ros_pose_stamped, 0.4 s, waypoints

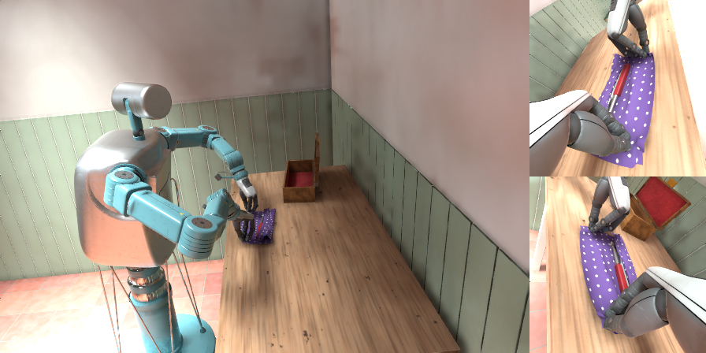R 417 -57 22, -4 0 -100, 75 66 -3, 0, tips 15 38 125, 21 49 125, 3 47 125. L 435 146 24, -4 0 -100, -63 78 3, 0, tips 15 -41 126, 21 -50 126, 4 -47 126. Base. Camera 512 -1332 796, 0 92 -39, 100 -4 -9
right_pose: {position: {x: 0.4168, y: -0.0568, z: 0.0219}, orientation: {x: -0.411, y: -0.912, z: 0.008, w: 0.019}}
right_gripper: {position: 0.0000}
right_thumb: {thumb_x: 0.0149, thumb_y: 0.0378, thumb_z: 0.1251}
right_index: {index_x: 0.0213, index_y: 0.0494, index_z: 0.1254}
right_middle: {middle_x: 0.0034, middle_y: 0.0472, middle_z: 0.1253}
left_pose: {position: {x: 0.4349, y: 0.1465, z: 0.0236}, orientation: {x: 0.332, y: -0.943, z: -0.007, w: 0.019}}
left_gripper: {position: 0.0000}
left_thumb: {thumb_x: 0.0147, thumb_y: -0.0406, thumb_z: 0.1255}
left_index: {index_x: 0.0214, index_y: -0.0498, index_z: 0.1255}
left_middle: {middle_x: 0.0037, middle_y: -0.0472, middle_z: 0.1257}
base: {forward: 0.0000, left: 0.0000, turn_left: 0.000}

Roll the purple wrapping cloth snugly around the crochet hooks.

right_pose: {position: {x: 0.4229, y: -0.0564, z: 0.0339}, orientation: {x: -0.410, y: -0.911, z: 0.014, w: 0.034}}
right_thumb: {thumb_x: 0.0157, thumb_y: 0.0507, thumb_z: 0.1207}
right_index: {index_x: 0.0203, index_y: 0.0421, index_z: 0.1226}
right_middle: {middle_x: 0.0039, middle_y: 0.0436, middle_z: 0.1233}
left_pose: {position: {x: 0.4418, y: 0.1445, z: 0.0355}, orientation: {x: 0.332, y: -0.942, z: -0.015, w: 0.037}}
left_gripper: {position: 0.0003}
left_thumb: {thumb_x: 0.0147, thumb_y: -0.0427, thumb_z: 0.1249}
left_index: {index_x: 0.0206, index_y: -0.0506, index_z: 0.1255}
left_middle: {middle_x: 0.0044, middle_y: -0.0501, middle_z: 0.1257}
base: {forward: 0.0000, left: -0.0002, turn_left: 0.000}
